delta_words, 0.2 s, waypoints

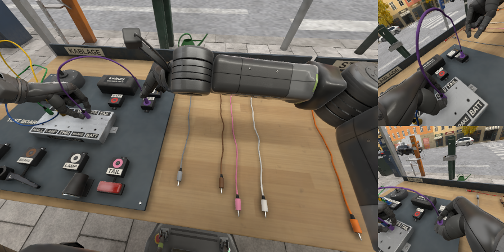R -135 289 327, -67 74 3, 4 0 100, 3, tips 15 34 125, 16 59 125, 6 44 74, -10 40 66, -22 39 60. L -340 351 301, 20 98 -6, -38 2 -92, 3, tips 15 -35 124, 16 -61 126, 7 -45 63, -10 -42 56, -22 -42 51. Base. Camera 419, -1 82 57, 100 2 0

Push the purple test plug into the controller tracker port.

R right 0 open 1t500500500i500501500m500500500r500500500l501500500 L right 0 open 3t501503499i500498499m500500500r500500500l501500501 B500500500
